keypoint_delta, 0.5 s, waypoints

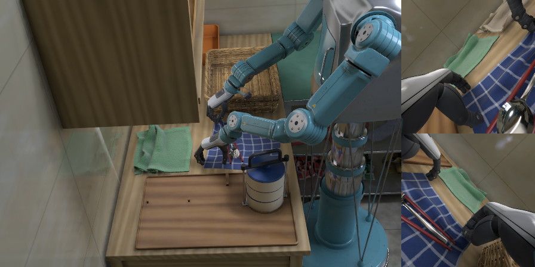R -17 1181 1537, 0 100 0, -99 0 -12, 0, tips 14 49 120, 19 55 125, 4 55 124. L -44 1206 1330, 0 100 0, 99 0 -16, 63, tips 15 -8 124, 21 -85 125, 4 -85 125. Base. Camera 1221, -5 63 78, 100 7 0

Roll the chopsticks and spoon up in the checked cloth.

R500500500t504514493i500484493m501494497 L503502500487500501513500497t501487499i500508500m500504500 B500500500
